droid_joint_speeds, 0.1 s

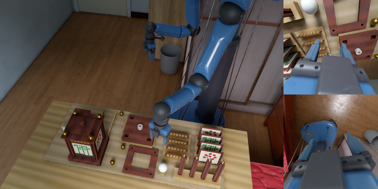R joints 2 -19 128 0 -109 -2, 310 -225 863, 1 0 -100, 0 -100 0, 94. L joints 29 26 81 0 -108 7, 521 464 900, 0 -1 -100, 59 -81 0, 62. Torso joints 708. Base. Camera 829 1082 1940, -23 -65 -72, -94 33 0

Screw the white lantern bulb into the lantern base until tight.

[0.00, 0.00, 0.00, 0.00, 0.00, 0.00, 0.00, 0.27, 0.37, -0.72, 0.01, 0.34, 1.47, 0.34, 0.000, 0.000, 0.000, 0.00]
